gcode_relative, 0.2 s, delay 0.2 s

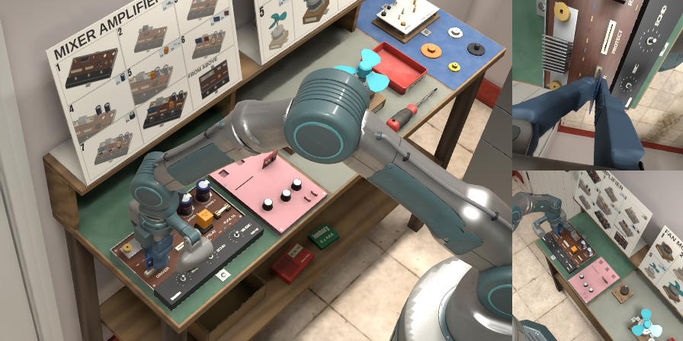R 597 233 36, -1 -1 -100, -100 6 0, 4. Base. Camera -42 876 1429, 36 -52 -77, -76 -64 8

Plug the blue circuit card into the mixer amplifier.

G91 G1 X0.0 Y0.0 Z-3.7 A0.0 B0.0 C0.0 S0.0
